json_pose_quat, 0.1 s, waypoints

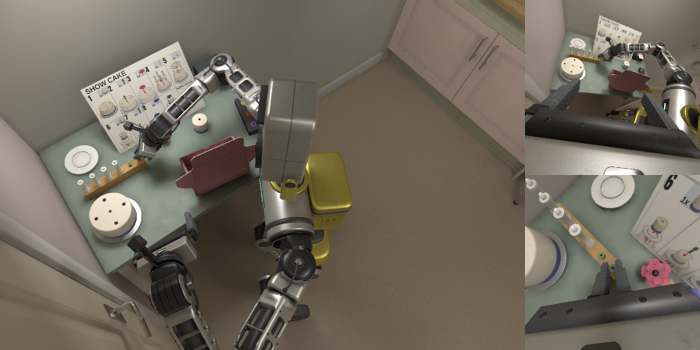R 529 -311 89, 57 -3 -82, -4 -100 0, 11. L 347 139 496, 17 -80 -57, -92 -33 19, 110. Base. Camera 172 458 1360, -6 -45 -89, -99 10 2
{"right": {"position": [0.529, -0.311, 0.089], "rotation": [0.008, 0.953, -0.021, 0.301], "gripper": 0.011}, "left": {"position": [0.347, 0.139, 0.496], "rotation": [0.331, 0.749, -0.473, 0.324], "gripper": 0.110}, "base": [0.000, 0.000, 0.000]}

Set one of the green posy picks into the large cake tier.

{"right": {"position": [0.530, -0.301, 0.109], "rotation": [0.007, 0.954, -0.017, 0.301], "gripper": 0.009}, "left": {"position": [0.348, 0.139, 0.495]}}
